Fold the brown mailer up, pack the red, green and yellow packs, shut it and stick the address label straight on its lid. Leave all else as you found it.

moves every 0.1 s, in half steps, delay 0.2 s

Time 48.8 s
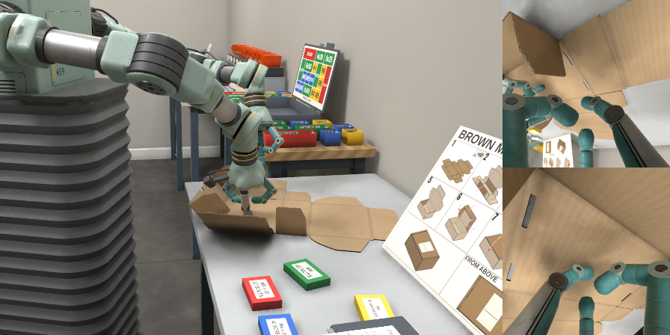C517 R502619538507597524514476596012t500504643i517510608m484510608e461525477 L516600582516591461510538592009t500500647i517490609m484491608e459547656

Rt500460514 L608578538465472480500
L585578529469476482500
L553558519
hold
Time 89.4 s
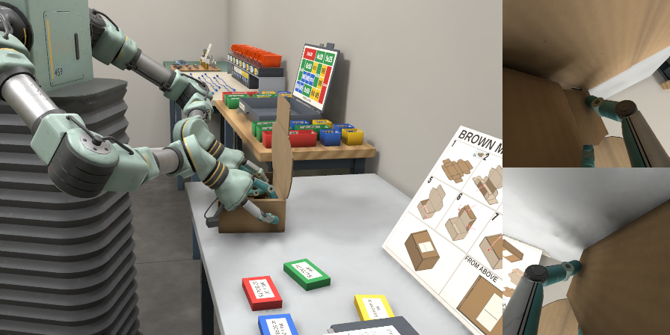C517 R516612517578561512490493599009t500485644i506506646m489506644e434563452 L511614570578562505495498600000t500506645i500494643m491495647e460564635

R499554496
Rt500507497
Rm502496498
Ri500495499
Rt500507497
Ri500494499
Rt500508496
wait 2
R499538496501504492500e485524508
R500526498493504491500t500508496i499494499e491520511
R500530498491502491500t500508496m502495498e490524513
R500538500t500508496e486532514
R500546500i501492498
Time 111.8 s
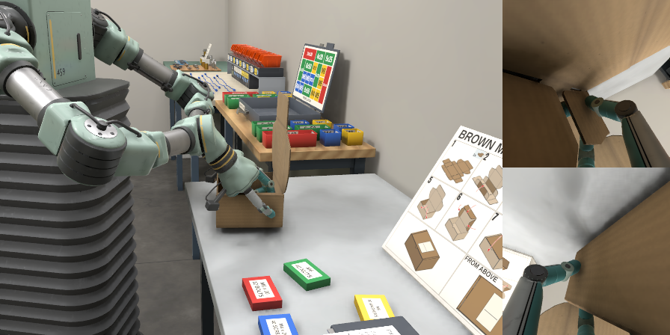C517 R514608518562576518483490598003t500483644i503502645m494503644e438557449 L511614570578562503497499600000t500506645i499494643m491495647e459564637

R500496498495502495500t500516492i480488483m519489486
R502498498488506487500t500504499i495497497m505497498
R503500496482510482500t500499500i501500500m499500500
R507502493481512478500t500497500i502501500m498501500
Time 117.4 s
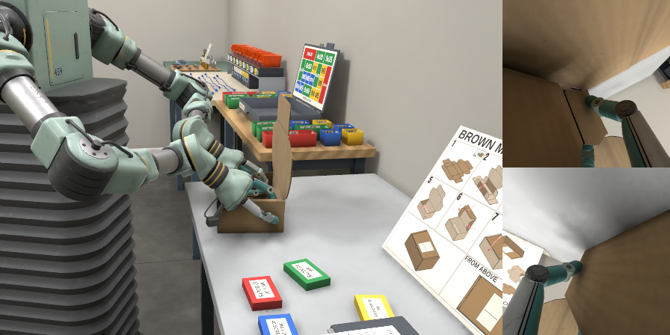C517 R516612517578562509488501599007t500485644i507506645m490506644e434565453 L511614570578562505495498600000t500507645i500494643m491495647e460564635

hold
Ri502489499
Rm504491497
hold
hold
Ri503488498
Rm503491496
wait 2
R499550496513506492500
R499540496521506493500i503488497
R501530494529508494500t500511494
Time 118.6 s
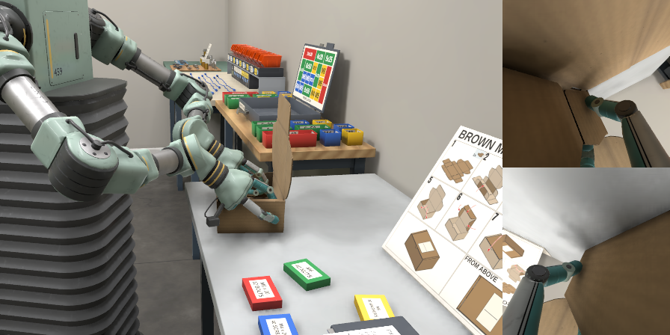C517 R516612517578562509488500599007t500485644i507505645m491505644e434565453 L511614570578562505495498600000t500507645i500494643m491495647e460564635

R501520492534506496500i502488497
R501524492527504492500t500512494m503492496
R501532492
R501540492i502490498
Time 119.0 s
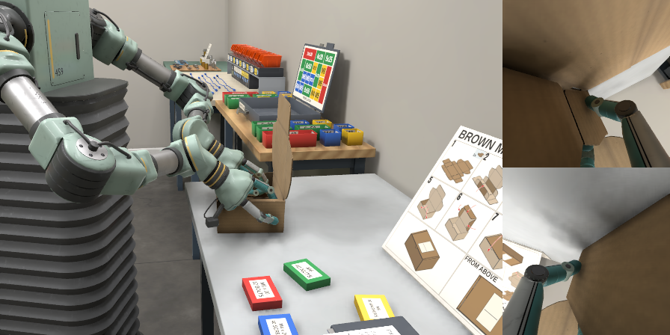C517 R516612517577562515492486599007t500484645i507503645m491505644e432566451 L511614570578562505495498600000t500506645i500494643m491495647e460565635

R501550492507498491500t500514493
R501552492m502492496
Ri501491498
Rt500515493
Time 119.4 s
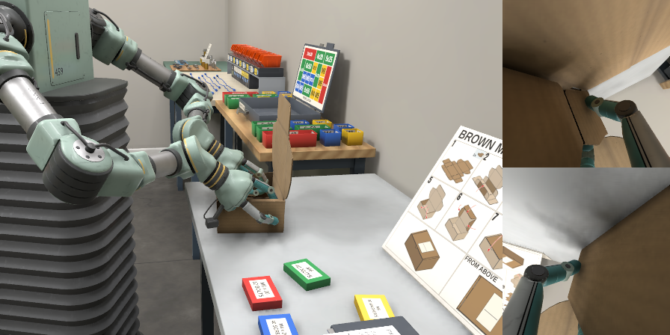C517 R516612517578561515492485599007t500484645i507503645m491505644e432566451 L511614570578562505495498600000t500507645i500494643m491495647e460564635

hold
Ri500491498
hold
Rt500515493i500491498
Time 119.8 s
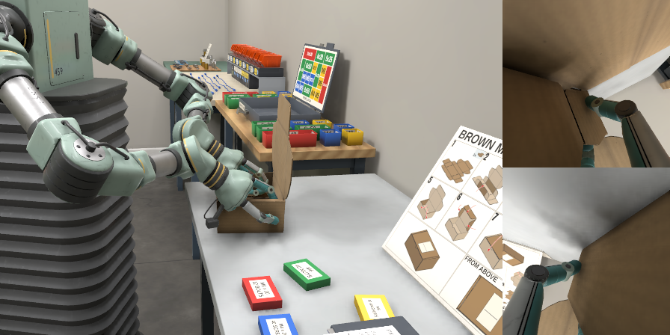C517 R516612517578561514492488599007t500484645i508504645m491505644e432566451 L511614570578562505495498600000t500507645i500494643m491495647e460564635

Rt500515492
Rt500516492i500492497
Rm501491497
Ri499492498
Ri499492498
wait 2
Rt500492500
Rt500489498
Rt500491497
Rt500487498
Rt500492501i499494498
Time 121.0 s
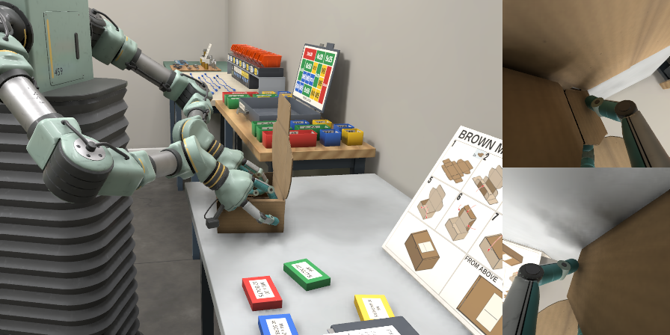C517 R516612518578561516490487599012t500476643i507502645m491504643e432565451 L511614570578562505495498600000t500506645i500494643m491495647e460565635

Rt500496503m501493497
hold
hold
hold
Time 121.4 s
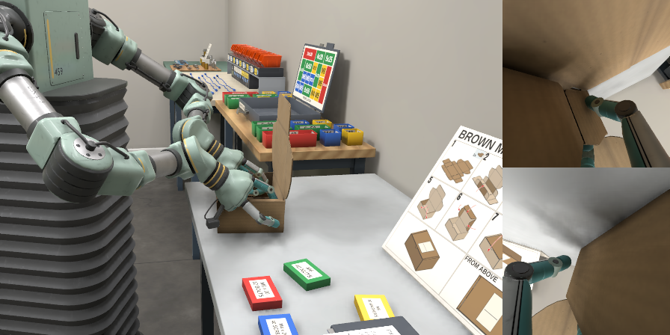C517 R516612518577561516490487599016t500469645i507502645m491503643e432565451 L511614570578562505495498600000t500506645i500494643m491495647e460565635

hold
R498542488505504493500
R497530490501506492500
R497520492497506492500
R495512495491506491500
R496512497477506493500
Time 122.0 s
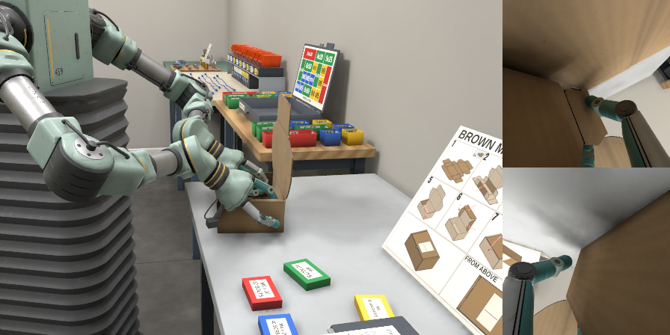C517 R516612518577562515491488599016t500470645i507503645m490504644e432565451 L511614570578562505495498600000t500507645i500494643m491495647e460565635

R496516499465504495500
R496524499469504496500
R494532499
R494542499487510496500
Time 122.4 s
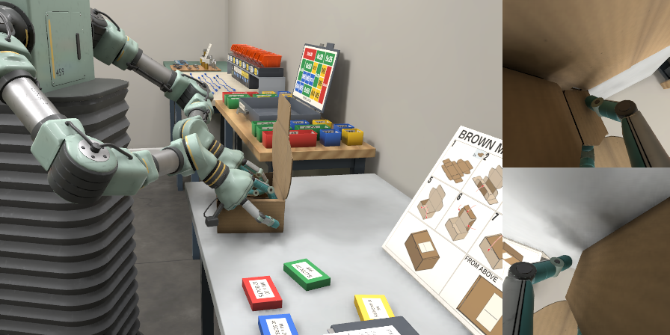C517 R516613517576564510489498599017t500470645i505505645m489505644e434566453 L511614570578562505495498600000t500507645i500494643m491495647e460565636

R492550497
R490558497e487534524
R490564497
R490564497
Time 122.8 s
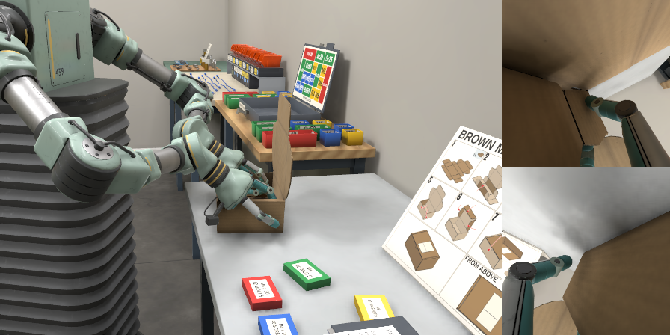C517 R515613517576565508488503599018t500470645i503506644m488505644e435565454 L511614570578562505495498600000t500507645i500494643m491495647e460564636

hold
R490564497
hold
hold
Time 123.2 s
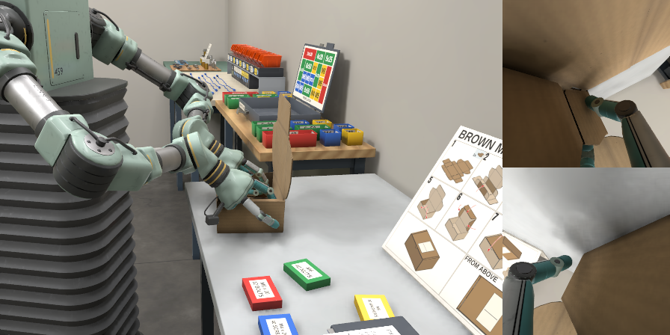C517 R515613517575565507487505599018t500470645i503506644m488505644e435564454 L511614570578562505495498600000t500507645i500494643m491495647e460564635

L497520504501496492500
L495522505501494494500
L495524505502492498500
L493524505502492498500
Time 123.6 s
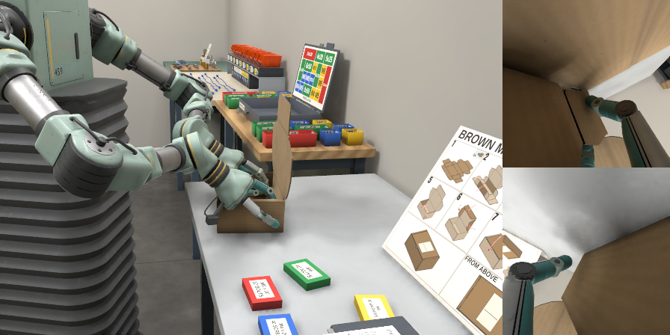C517 R515613517576565506487506599018t500470645i503506644m488505644e435564454 L511614570578562505494498600000t500506645i500494643m491495647e460565635

L493524505502492498500
hold
hold
hold
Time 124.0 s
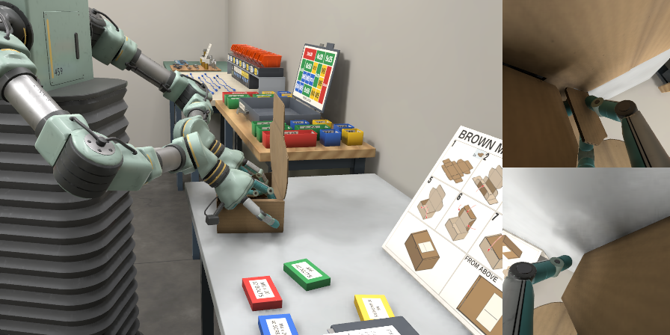C517 R515613517576565506487506599018t500470645i503506644m488505644e435564454 L511614570577564507492499600000t500506645i500494643m491494647e459565634

hold
L497522504502496500500
L497522504502496502500
L499522506503496506500
L499522506501496508500
hold
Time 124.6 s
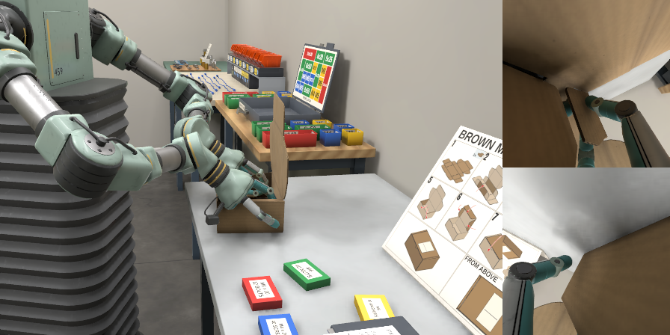C517 R515613517576565506487506599018t500470645i503506644m488505644e435564454 L511615570576565507492499600000t500506645i499494643m491494647e460565634

hold
hold
hold
hold
R490548499503514494500
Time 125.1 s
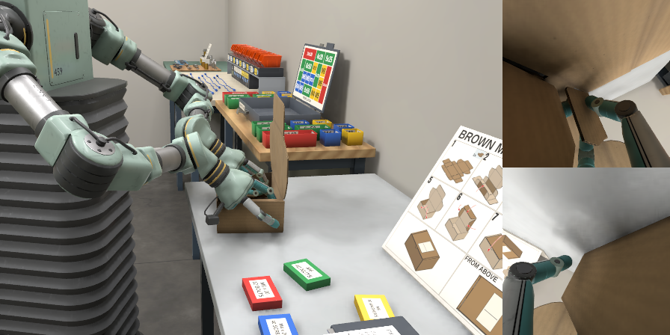C517 R515613517576565506487506599018t500470645i503506644m488505644e435564454 L511615570575566507491499600000t500506645i499494643m491495647e460565634

R492530499503514496500 L499524506502498502500
R496512501505514495500
R498496500503514494500 L497524506502498500500
R498488502501512494500
R499484506500512498500
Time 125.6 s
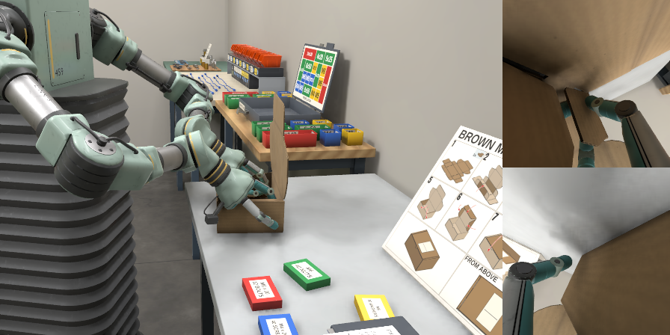C517 R515614517573567508488502599017t500470645i502505644m487504644e435564454 L511615570575565507492499600000t500507645i499494643m491495647e459565634

R499484506501510504500
R499484508501508506500
R499490506501506506500
hold
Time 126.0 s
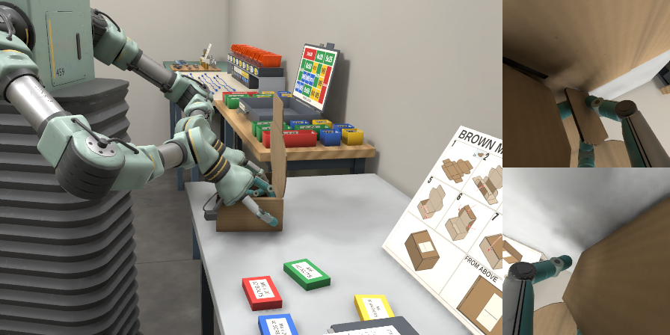C517 R515611518573568507490500600016t500470645i506503645m490503643e436564454 L511615570575565507492499600000t500506645i499494643m491495647e459565635

Ri499495498m501495498
hold
hold
Ri509505501m491505500
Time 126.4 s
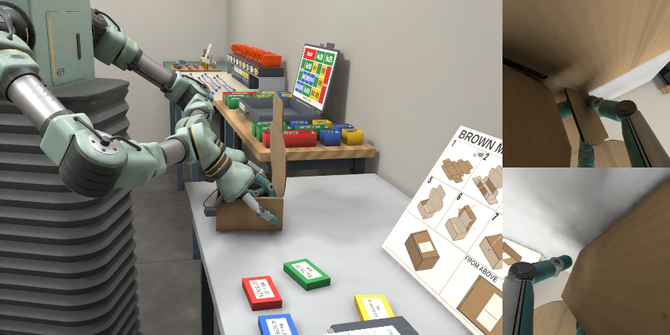C517 R515611518571570506491500600016t500470645i507501645m491501642e436564455 L511615570575565507492499600000t500506645i499494643m491495647e459565635

Ri508504500m493504499
Ri508504499m493504499
Ri508504499m493504498
Ri508503498m491505500
Ri508503498m489506501
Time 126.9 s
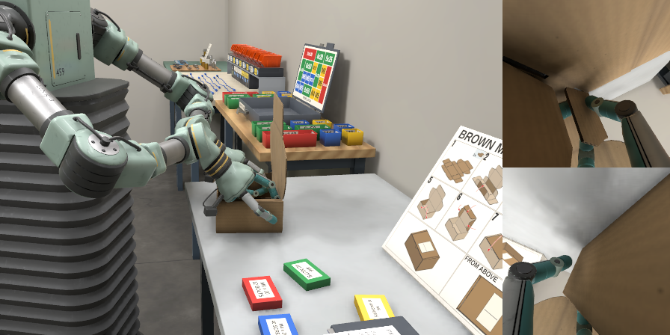C517 R515611518572569505492500600027t500470645i515506644m483505641e436564455 L511615570575565507492499600000t500506645i499494643m491495647e459565635

Ri511503500m487507503
Ri515505502m485508503
R500498502i516505504m484509504
Ri509503503m486508503
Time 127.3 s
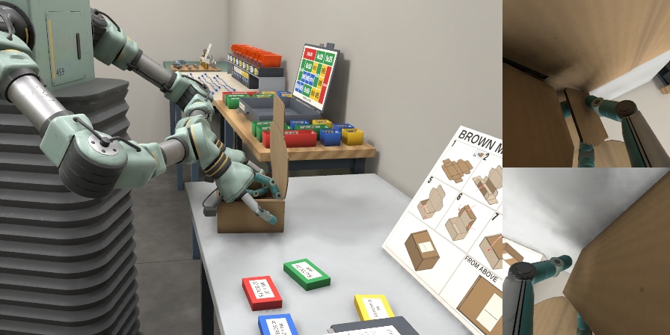C517 R515611518572569505493500600040t500469645i524510643m474510642e436564455 L511615570575565507491499600000t500507645i499494643m491495647e459565634

Ri499499503m492504503
Ri492497502m499499502
hold
hold
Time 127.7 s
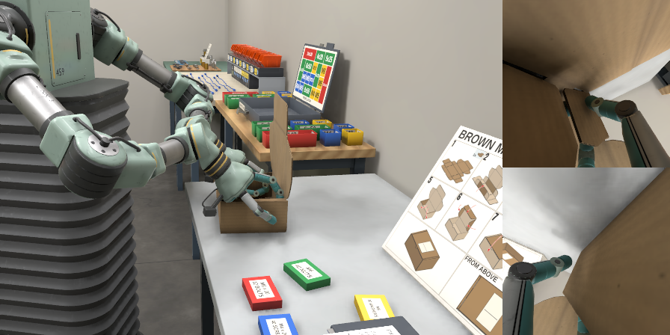C517 R514611518572570505492500600053t500469645i533514647m466515644e436564455 L511615570575565508491498600000t500507645i499494643m490495647e459565634

R502498502497502504500t500501502i492499499m503503502 L495520507502498502500
R502498502495502511500t500508501i492499498m510499501 L497518506501496506500
R502498502492504515500t500508501m511498501 L497516508501496508500
R502498502490504515500t500504500i496498499m510496500 L497514508501494508500
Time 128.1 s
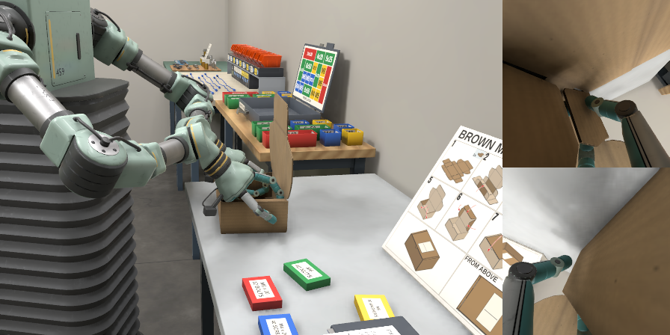C517 R515611518571570505493501600046t500470646i525513648m469515646e437564456 L511615570575566508491498600000t500506645i499494643m490495647e459565634

R501498504490504515500t500502500m504498500 L499512508501494508500
R500496502490504515500t500501500i497498499m501499499 L499510506501494508500
Rt500506498i492494496m506497497
Rt500510496i487491494m511494495 L499510506501496506500
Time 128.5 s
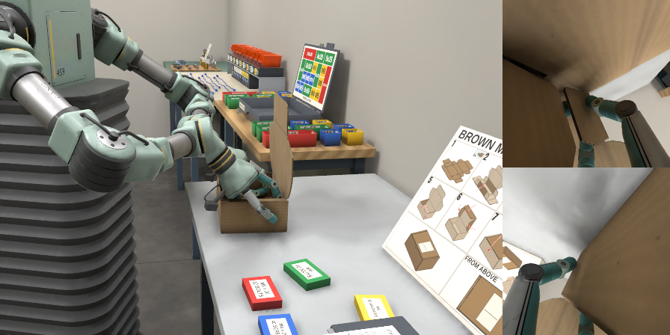C517 R515611518565576500495505600033t500476646i521513647m479512646e441562459 L511615570573568510489498599000t500506645i499494643m491495647e460565633

R498498500499500504500t500509496i488492494m511494495
Rt500506498i494495497m505497498
Rt500503499i500498500m499500501
R499498504t500501501i504501503m495502503
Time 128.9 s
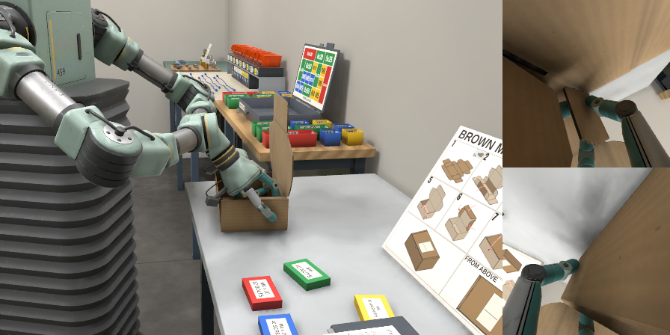C517 R515611518562578498495507600014t500482644i511508642m488507642e442561460 L511614570571569510488498599000t500507645i499494643m491495646e460565633

Rt500500501m495503503
Ri504501502m495503502
Rt500500499i504501501
Rt500500499i504501501m497502501
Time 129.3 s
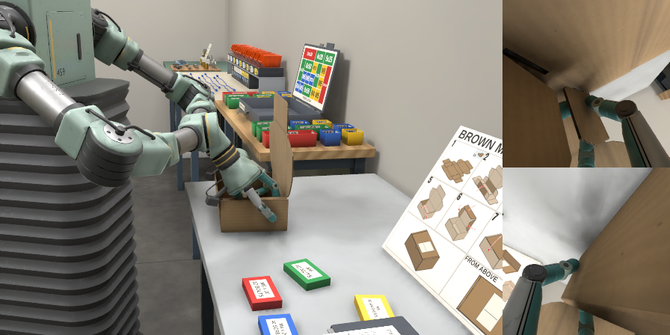C517 R515611518562579498495507600020t500480646i513509645m484509645e442561460 L511614570571570511487498599000t500507645i499494643m491495646e460565633

hold
Ri503500501m498501501
Rt500500501
Rt500503499i499498499m503498499
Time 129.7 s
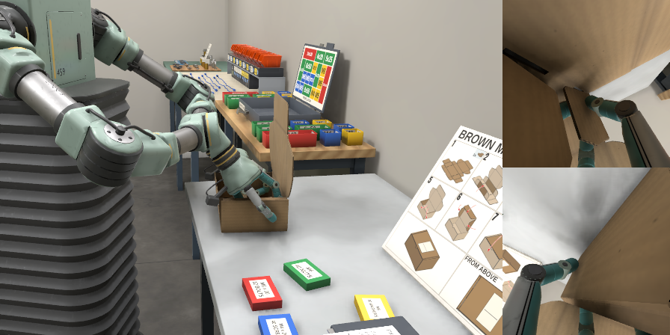C517 R515611518562579498495507600025t500479646i516510645m481511646e442561460 L511614570571570511487498599000t500507645i499494643m491495646e460565633

Rt500512495i487491493m514492493
Rt500522489i476485484m525485484
Rt500526485i472482478m528484479
R498496502502498500500i480487484m519488485
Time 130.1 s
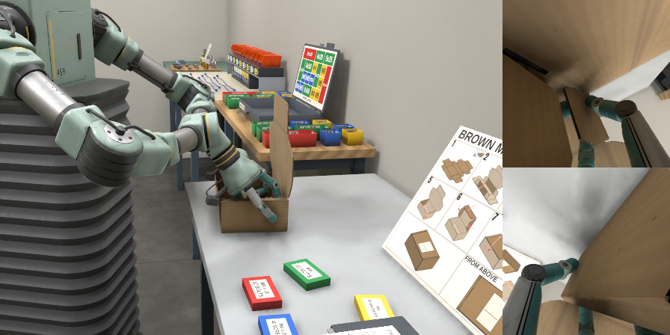C517 R515611518562579498495507600007t500485644i507505641m492506641e442561460 L511614570571570511487498599000t500507645i499494643m490495646e460565633

R496492503508494499500t500523487i480486484m519487486
R496488501514488498500
R496486499518484498500
R496486499520484497500t500523486m518487484
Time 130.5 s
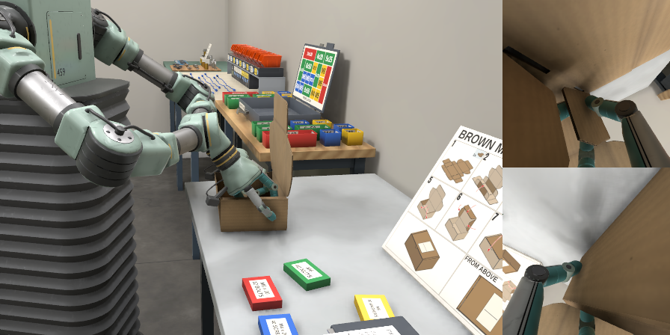C517 R515611518562579500493505600004t500485644i505505641m494505640e441560458 L511614570571570511487498599000t500507645i499494643m490495646e460565633

R494484499522482497500i480486482
R494484499522484497500
R496486499516488498500 L497512504
hold
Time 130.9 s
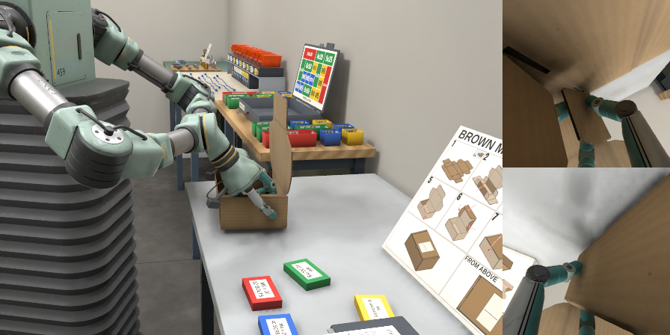C517 R514609518562577514485495599004t500486644i505506641m494506641e438559452 L511614570571570511487498599000t500507645i499494643m490496646e460565633

hold
hold
hold
R498502500499500496500
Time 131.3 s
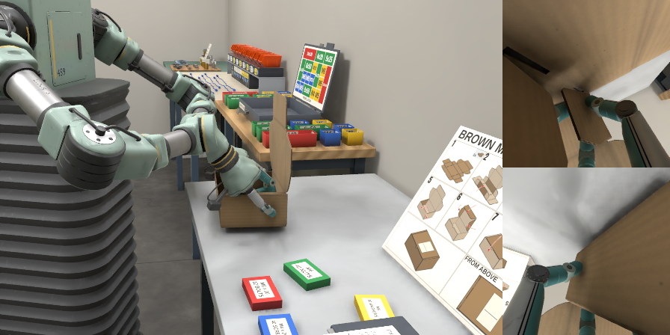C517 R514608518562576519482490598004t500486644i505506641m494506641e437559450 L511614571571570510488498599000t500507645i499494643m490496646e460565634

R498508502497504490500
R500514502492506487500
R501516504492508487500
Rt500522487
R501506504497504494500
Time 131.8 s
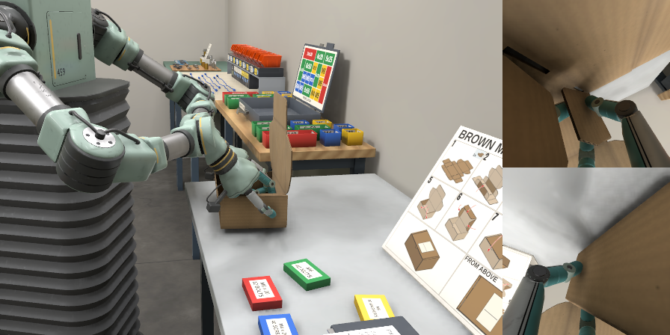C517 R515610518566574515484494599004t500486644i505506641m494506641e436562452 L511614570571570510488498599000t500507645i499494643m490495646e460565633

Rm519487484
hold
hold
hold
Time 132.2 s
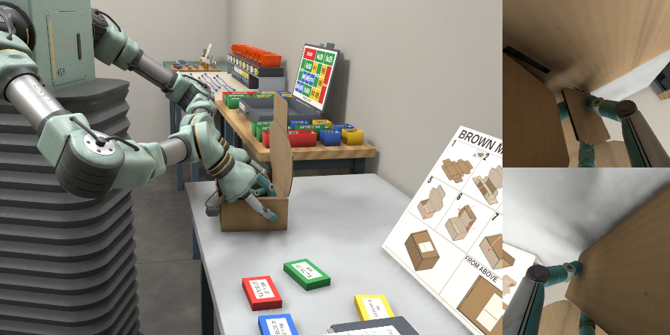C517 R515611518568572512486496599004t500486644i505506641m494506641e435563453 L511614570571570511487498599000t500507645i499494643m490495646e460565633

Rt500490499
Rt500491497
Rt500491496
Rt500491496
Rt500487498
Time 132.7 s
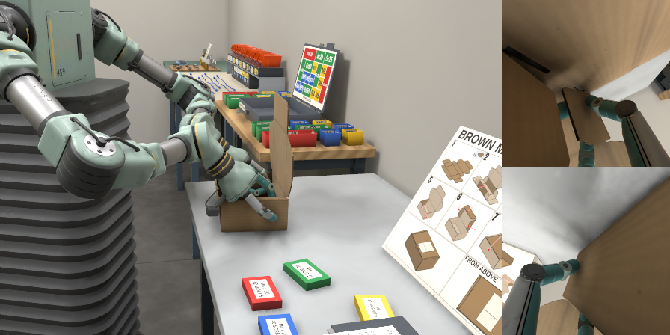C517 R515611520568572513486495599006t500478642i505500640m494500640e436564454 L511615571571570511487498599000t500506645i499494643m490495646e460565633

Rt500489503
Rt500495506
hold
hold
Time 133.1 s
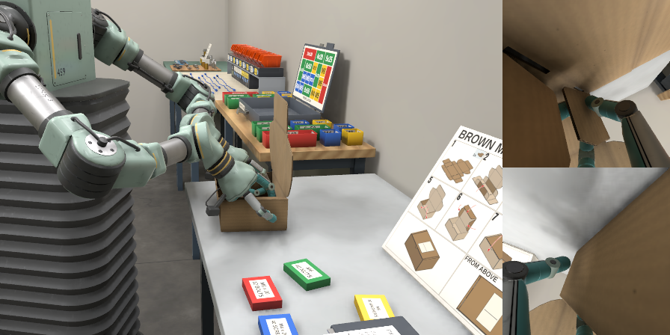C517 R515611520568572513486495599015t500465642i505499640m495499639e436564454 L511614570571570511487498599000t500507645i499494643m490495646e460565633

Rt500501502
Rt500501501
hold
hold
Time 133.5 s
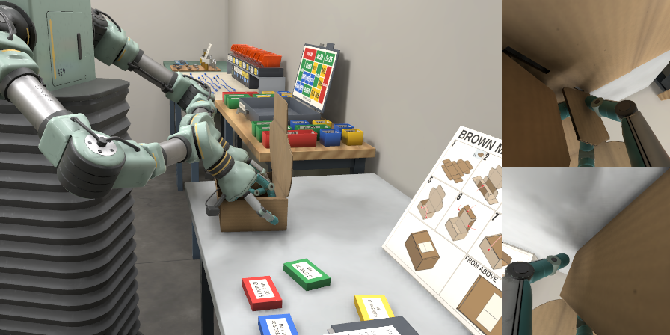C517 R515611520568572513486495599014t500466647i505498640m495499639e436564454 L511614570571570511487498599000t500507645i499494643m490495646e460565633

hold
R505500489498506488500
R507506489499508478500
R507514489499508478500
R505522489500506484500
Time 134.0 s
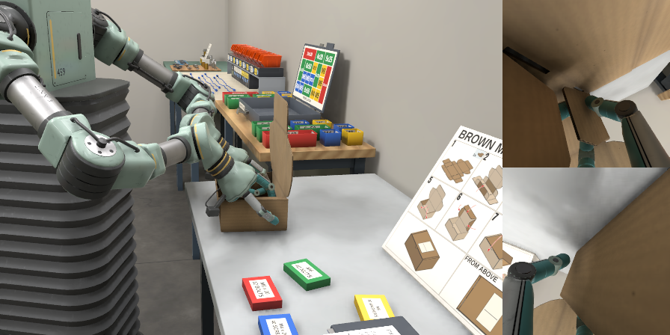C517 R515611520571569512487496599014t500466647i505498640m495499639e434566454 L511615570571570511487498599000t500506645i499494643m491495646e460565633

R503534490500506488500
R501544490
R501544490499506490500e485526508
hold
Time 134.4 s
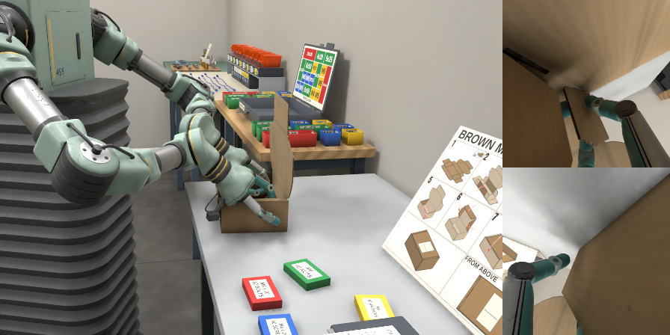C517 R516611519574566513487496599013t500466647i505499640m495500639e433567454 L511614570571570511487498599000t500507645i499494643m491495646e460565633

hold
hold
hold
R503544492
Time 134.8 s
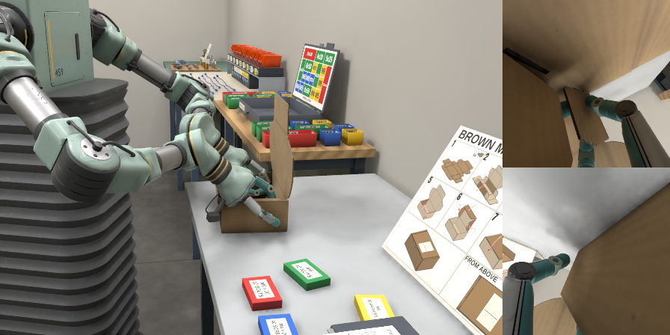C517 R516612519573567513485497599013t500466647i505500639m495500639e434566454 L511614570571570511487498599000t500507645i499494643m491495646e460565633

R503550490
R503554490
R503558490
hold
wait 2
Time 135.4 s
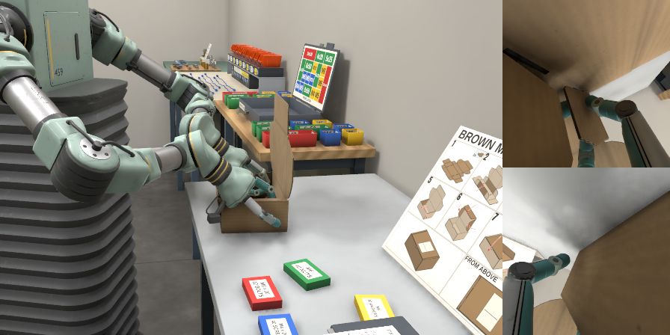C517 R516612519574566513484498599014t500466647i504501640m495501639e434566454 L511614570571570511487498599000t500507645i499494643m491495646e460565633

R499554492 L497502504t500481488i481515482m527515479
L497492504t500493496i493506495m510506494
R499554492 L496478503t500501500i501500500m499500500
L494462501t500502500i501499500m498500500
